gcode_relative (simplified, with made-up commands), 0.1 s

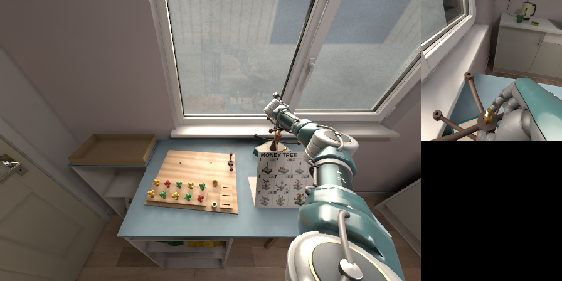R 512 -760 1141, 37 -33 -87, -65 -76 2, 18, tips 16 23 124, 15 67 125, 7 45 63, -10 43 56, -22 42 50. Base. Head -30 40. Camera 127 -50 1615, 66 -38 -64, -50 -87 0

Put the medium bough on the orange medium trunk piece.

G91 G1 X0.2 Y-0.2 Z-9.8 A0.0 B0.0 C0.0 S2.2
